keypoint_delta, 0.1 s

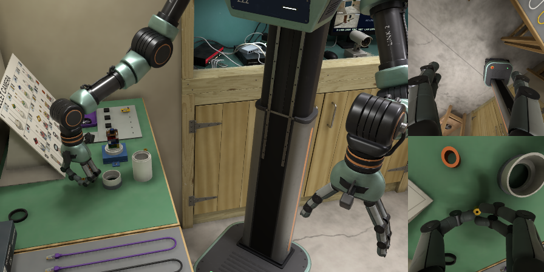R -345 765 942, 4 100 -1, 94 -4 -35, 1, tips 0 -10 129, 12 13 131, -12 4 129. L 276 538 547, 0 100 0, -82 0 58, 126, tips 0 75 145, 12 -74 147, -12 -74 147. Base. Camera 1627, 1 53 85, 100 -3 0

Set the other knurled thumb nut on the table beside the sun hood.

R496520492504499499494500500t500504498i500494497m500501500 L500500501 B500500500
